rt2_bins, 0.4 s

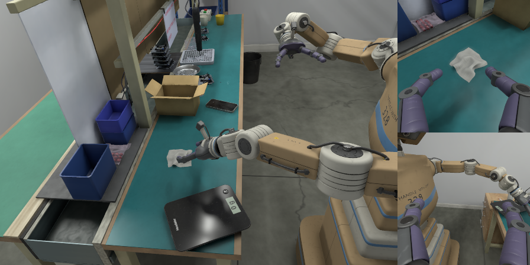R 346 -241 1036, -12 99 -7, 99 11 -4, 126, tips 0 -74 146, 0 74 147. L 705 1 840, 66 -50 -56, -60 -80 1, 71, tips 0 44 146, 0 -44 147. Camera 533 690 1453, 15 -78 -61, -99 -13 -9

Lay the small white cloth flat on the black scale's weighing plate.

0 128 128 98 128 128 128 0 128 128 128 128 128 128 128 128 129 128 128 128 110 128 128 128 128 128 128
